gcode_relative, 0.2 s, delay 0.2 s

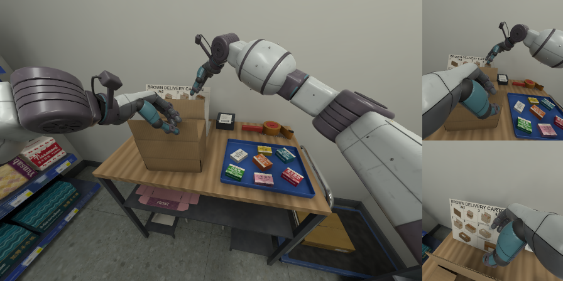R 945 41 300, -7 57 -82, 98 -9 -15, 74, tips 21 11 153, 30 105 154, 6 105 154. L 608 89 305, 16 -63 -76, -98 -6 -16, 27, tips 22 -34 153, 30 -82 155, 6 -82 154. Base. Camera 225 -5 535, 79 -4 -61, -6 -100 0

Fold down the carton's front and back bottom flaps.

T1 G91 G1 X-11.7 Y1.1 Z-8.8 A0.0 B0.0 C0.0 S73.5
T2 G91 G1 X11.8 Y-1.3 Z-5.3 A0.0 B0.0 C0.0 S27.7
